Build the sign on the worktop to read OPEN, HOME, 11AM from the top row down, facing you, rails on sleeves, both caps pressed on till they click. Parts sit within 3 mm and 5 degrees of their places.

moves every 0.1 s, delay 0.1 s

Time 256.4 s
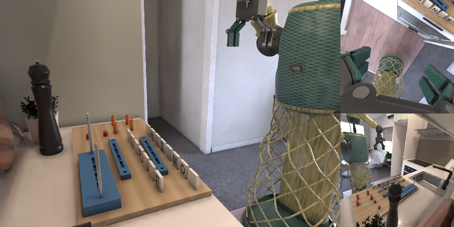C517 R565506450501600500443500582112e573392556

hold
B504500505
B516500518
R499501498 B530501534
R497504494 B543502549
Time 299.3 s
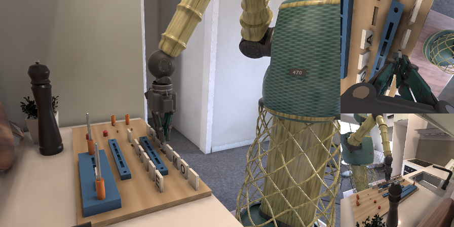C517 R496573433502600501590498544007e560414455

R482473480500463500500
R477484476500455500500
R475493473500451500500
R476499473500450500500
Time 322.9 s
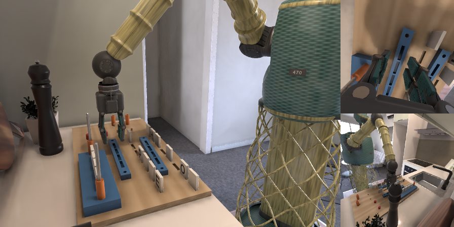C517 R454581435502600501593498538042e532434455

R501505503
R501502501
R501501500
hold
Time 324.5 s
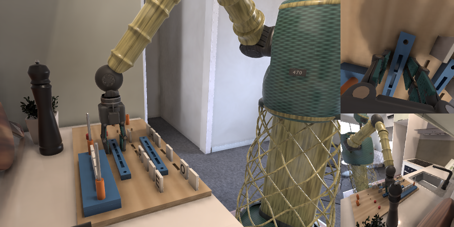C517 R454589437502600501593498538028e529438455

R500500500500500500471
hold
hold
hold
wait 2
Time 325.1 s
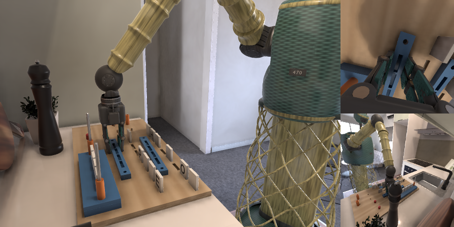C517 R454589437502600501593498538027e529438455

R501498500
R501493500
R500482500
R500471500
R501463500
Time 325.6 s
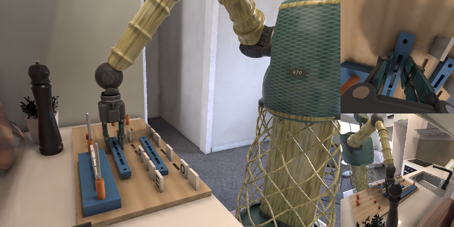C517 R454584437501600500593498538027e532433456

R502460500
R501459500
R500459499
R499460495
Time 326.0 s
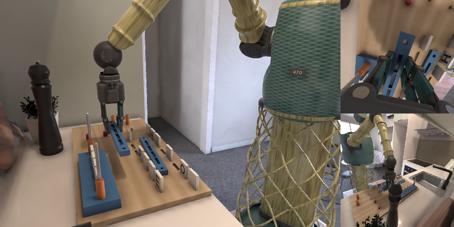C517 R454567437501600500593499538027e539423459

R497460488
R494461475
R490464461
R487474451
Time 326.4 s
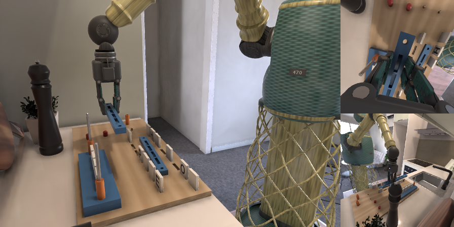C517 R452549429502600501593498538027e545420457

R487485448500499500500
R489496455
R491503466
R494507480499499501500
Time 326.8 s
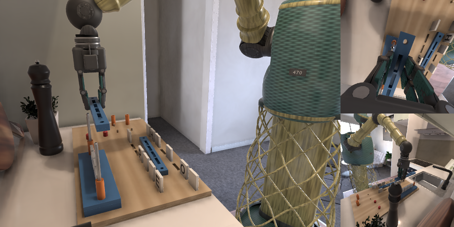C517 R447544409502600502592498538027e543429451

R498508491
R500505498
hold
hold
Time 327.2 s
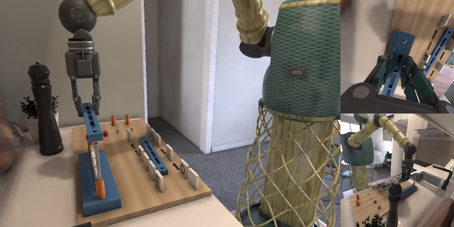C517 R446546405501600501592499539027e542431450

hold
R500501500
R500503500
R500505500
R500506500
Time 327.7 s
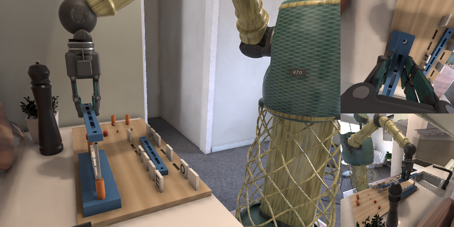C517 R445547405501600501592499539027e542432449

R500505500
R500505500e499503498
R500505500e500503498
R501505500e499503498
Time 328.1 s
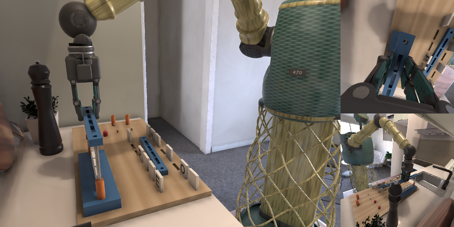C517 R445550405501600501592499539027e542433449

R501503500e499502499
R500501500e499501500
R500500500e499500500
Re499500500
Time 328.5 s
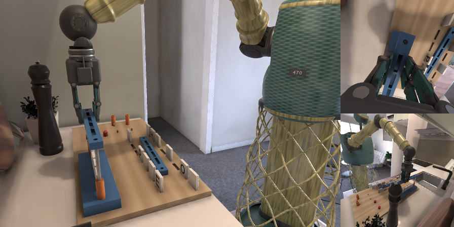C517 R445551405501600501592499539027e541434448

hold
R501501500
R501502500499500499500
R501507500
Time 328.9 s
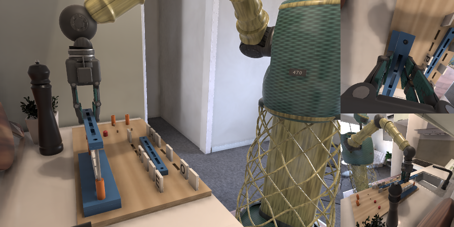C517 R445551405501600501592499539027e541434449

R500514500
R500521500
R500526499
R501528499
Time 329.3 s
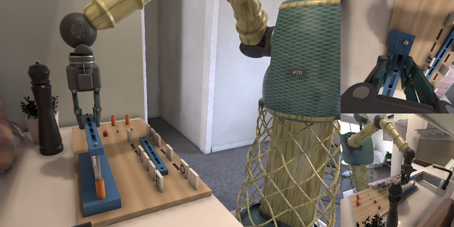C517 R445558406502600500592498539027e539438448

R501528500500500501500
R501524500
R500517500
R500511500
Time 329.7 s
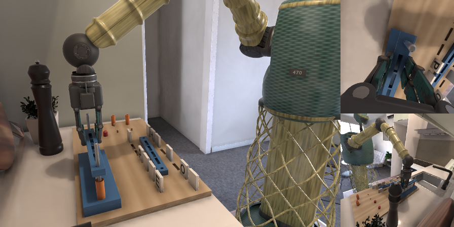C517 R446569405501600501592499539027e536443446

R500506500
R501503500500500500514
hold
hold
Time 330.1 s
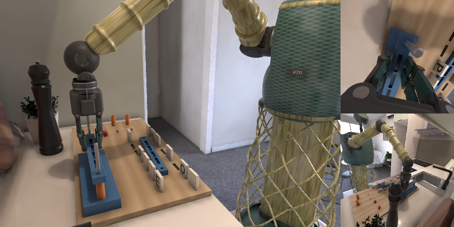C517 R446571405501600501592499539040e536444445

hold
hold
hold
R500497500
R500493500
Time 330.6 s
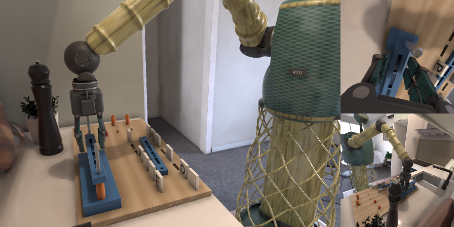C517 R446571405501600501592499539042e536444446

R500483500
R500473501500500500489
R500464503
R501461508
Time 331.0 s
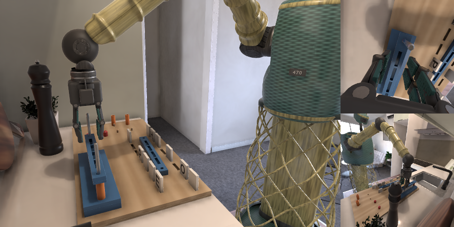C517 R445560406501600500592499539031e538438448

R500461520e510474512
R498464533e508471516
R496472545
R496482554
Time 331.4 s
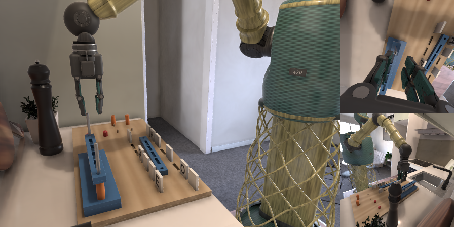C517 R444545419501600500592499539031e542425455

R496493558
R496499558
R496506558
R496512557
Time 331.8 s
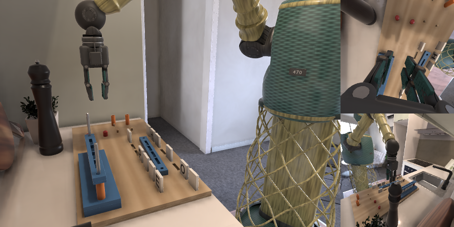C517 R443544443501600500592499539031e539416466

R496522558
R495530558
R495536558
R496538558
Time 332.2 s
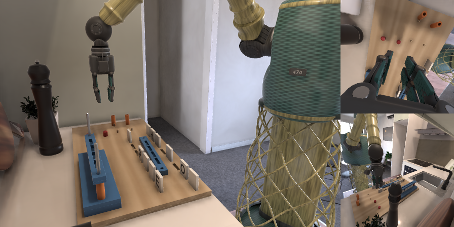C517 R441555468502600500592499539031e529415478

R496538558
R496537557
R496532550
R497527541
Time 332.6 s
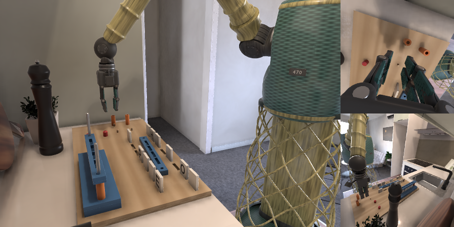C517 R439571492502600500592498539031e515419491

R499517526
R500508514
R500502504
hold
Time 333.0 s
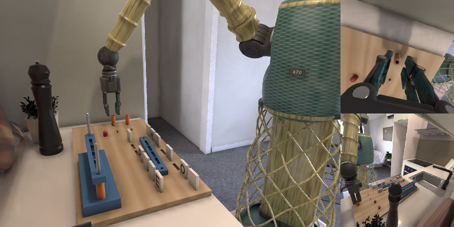C517 R439576499502600500592498539031e511421495

hold
hold
R500503500
R500507499
R500511499
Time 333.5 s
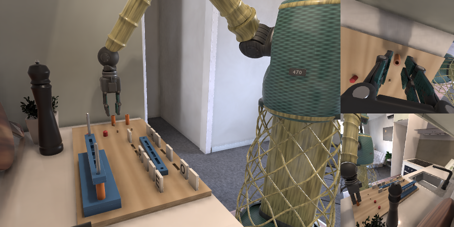C517 R439577499502600500592498539031e510422495

R500513499
R501511500
R501506499
R501502499
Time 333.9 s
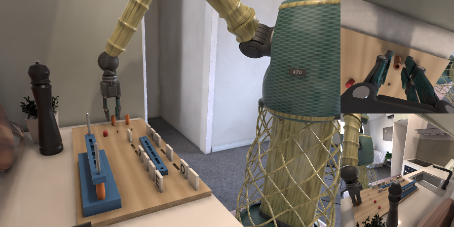C517 R439581499502600500592498539031e508425495

hold
R501500500500500500469
hold
R500501500
